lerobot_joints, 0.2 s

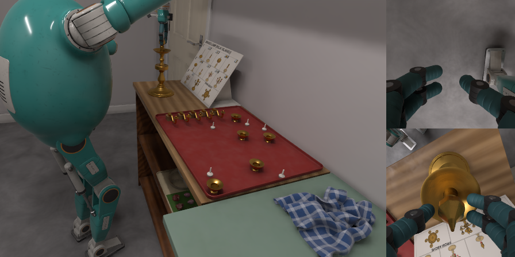R joints 120 32 -92 75 119 -83 19, 476 19 1096, 1 2 -100, 72 70 2, 38, tips 0 -28 145, 12 27 146, -12 27 147. L joints 24 44 -97 70 -158 27 -8, 131 330 427, 1 0 -100, 0 -100 0, 20, tips 0 19 146, 12 -18 147, -12 -18 147. Torso joints 487. Base. Camera -337 -1010 1314, 64 60 -48, 71 -70 8
{"right_j1.pos": 120.5, "right_j2.pos": 32.4, "right_j3.pos": -92.5, "right_j4.pos": 74.6, "right_j5.pos": 119.4, "right_j6.pos": -83.1, "right_j7.pos": 19.0, "right_grip.pos": 30, "right_thumb_x.pos": 0.0, "right_thumb_y.pos": -27.9, "right_thumb_z.pos": 145.1, "right_index_x.pos": 11.5, "right_index_y.pos": 27.2, "right_index_z.pos": 146.4, "right_middle_x.pos": -11.5, "right_middle_y.pos": 26.8, "right_middle_z.pos": 146.8, "left_j1.pos": 23.6, "left_j2.pos": 43.6, "left_j3.pos": -97.4, "left_j4.pos": 70.3, "left_j5.pos": -157.8, "left_j6.pos": 27.0, "left_j7.pos": -7.5, "left_grip.pos": 16, "left_thumb_x.pos": 0.0, "left_thumb_y.pos": 19.3, "left_thumb_z.pos": 145.5, "left_index_x.pos": 11.5, "left_index_y.pos": -17.7, "left_index_z.pos": 146.8, "left_middle_x.pos": -11.5, "left_middle_y.pos": -17.7, "left_middle_z.pos": 146.8, "t1.pos": 487.0, "forward.pos": 0.0, "left.pos": 0.0, "turn_left.pos": 0.0}

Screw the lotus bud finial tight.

{"right_j1.pos": 117.7, "right_j2.pos": 32.4, "right_j3.pos": -88.2, "right_j4.pos": 74.4, "right_j5.pos": 116.1, "right_j6.pos": -85.5, "right_j7.pos": -6.8, "right_grip.pos": 30, "right_thumb_x.pos": 0.0, "right_thumb_y.pos": -27.2, "right_thumb_z.pos": 145.0, "right_index_x.pos": 11.5, "right_index_y.pos": 27.5, "right_index_z.pos": 146.3, "right_middle_x.pos": -11.5, "right_middle_y.pos": 27.2, "right_middle_z.pos": 146.7, "left_j1.pos": 23.6, "left_j2.pos": 43.5, "left_j3.pos": -97.5, "left_j4.pos": 70.2, "left_j5.pos": -157.7, "left_j6.pos": 27.0, "left_j7.pos": -7.6, "left_grip.pos": 16, "left_thumb_x.pos": 0.0, "left_thumb_y.pos": 19.3, "left_thumb_z.pos": 145.2, "left_index_x.pos": 11.5, "left_index_y.pos": -17.9, "left_index_z.pos": 146.8, "left_middle_x.pos": -11.5, "left_middle_y.pos": -17.9, "left_middle_z.pos": 146.8, "t1.pos": 487.3, "forward.pos": -0.2, "left.pos": 0.1, "turn_left.pos": 0.0}
